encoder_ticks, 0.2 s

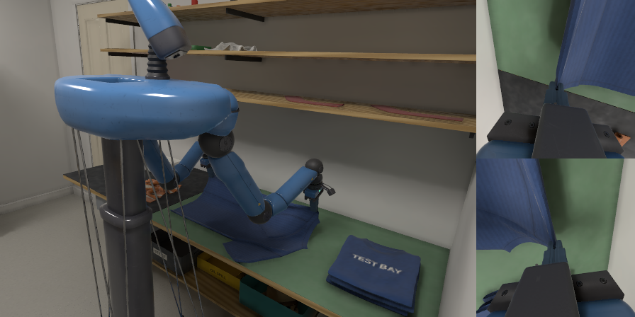R joints 17 27 93 5 -106 -105, 611 -359 134, 27 0 -96, 96 -1 27, 3. L joints 7 25 97 2 -107 -96, 612 273 134, 27 0 -96, -96 0 -27, 3. Torso joints 658. Base. Camera -643 -837 758, 77 57 -30, 60 -80 4
2241,2361,3111,2102,843,857,3,2127,2335,3156,2070,829,952,3,658,0,0,2048

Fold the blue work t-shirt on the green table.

2233,2381,3061,2090,860,858,0,2123,2357,3105,2066,841,953,0,658,0,0,2048
